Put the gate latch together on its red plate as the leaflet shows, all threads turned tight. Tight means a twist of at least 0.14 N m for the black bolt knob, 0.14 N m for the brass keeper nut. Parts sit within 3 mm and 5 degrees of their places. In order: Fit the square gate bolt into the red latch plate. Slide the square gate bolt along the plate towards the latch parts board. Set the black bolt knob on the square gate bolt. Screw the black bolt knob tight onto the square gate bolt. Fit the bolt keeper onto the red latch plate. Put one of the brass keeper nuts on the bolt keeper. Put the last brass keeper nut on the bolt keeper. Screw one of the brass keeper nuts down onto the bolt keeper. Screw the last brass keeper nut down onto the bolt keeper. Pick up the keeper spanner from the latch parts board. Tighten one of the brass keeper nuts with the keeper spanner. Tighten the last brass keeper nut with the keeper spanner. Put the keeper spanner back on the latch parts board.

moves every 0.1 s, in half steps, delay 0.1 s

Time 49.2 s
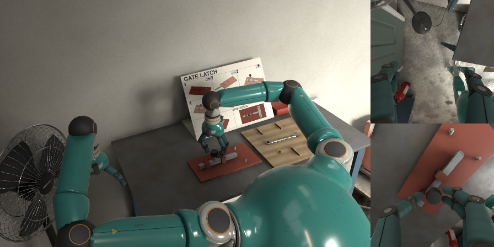C534 R511715519500600500589500455038t500472645i512527646m488527647e585660531 L421684437500600501586500551126t500575645i512426647m488426647e429653367

Rt500511500
R500500500500508500500t500505498i500496499m500495498
R502500501500548500500t500514492i500490495m500489494
R501500503500590500500t500522488i500484492m500482491
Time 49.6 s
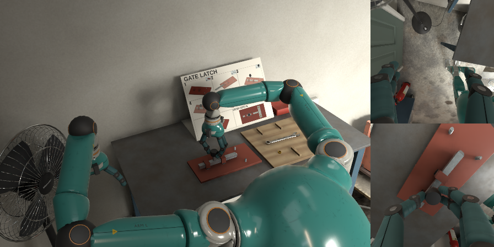C534 R511716519500600500588500453024t500479646i512520647m488520648e585659531 L421684437500600501586500551126t500575645i512426647m488426647e429653367

R501498503501610498500t500523488i500483492m500482492e503484495
R502498501501612498500t500524489i500482493m500481493
R502496501503614499500t500526487i500479492m500478491
R502496501503614499500m500477491e505484496
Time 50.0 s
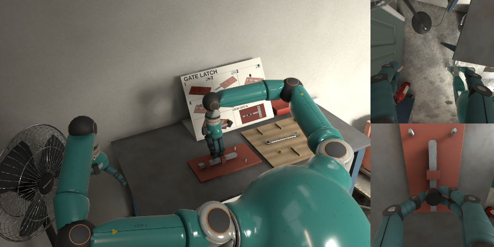C534 R512716520500600500523500403021t500481644i512519645m488520646e586657531 L421684437500600501586500551126t500575645i512426647m488426647e429653367

R502498501500614500500t500527487e502478494
R503498499500614500500t500528486i500477491m500475490
R503496499501616498500
R501498498501614498500i500477490e500478493
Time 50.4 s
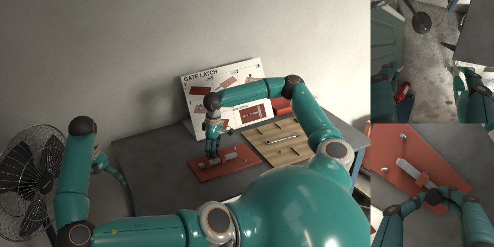C534 R512716520500600500442500418021t500481644i512519646m488519646e586653530 L421683437500600501586500551126t500575645i512426647m488426647e429653367

R501498498501614498500
R501498498501612498500
R501498498501614498500e497484493
R499496497500614500500
